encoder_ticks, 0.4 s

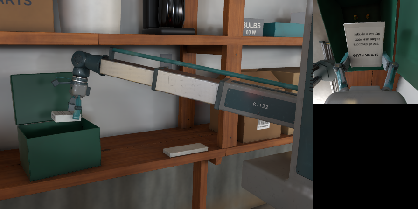R joints -40 99 213 213 11 -92 -54, 715 615 196, -2 23 -97, 100 9 0, 77. Torso joints 475. Base. Camera -508 813 485, 89 -42 -20, -43 -90 1
1593,3177,213,213,2175,1006,1432,77,475,0,0,2048

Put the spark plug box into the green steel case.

1533,3163,237,237,2144,1006,1460,68,475,0,0,2048
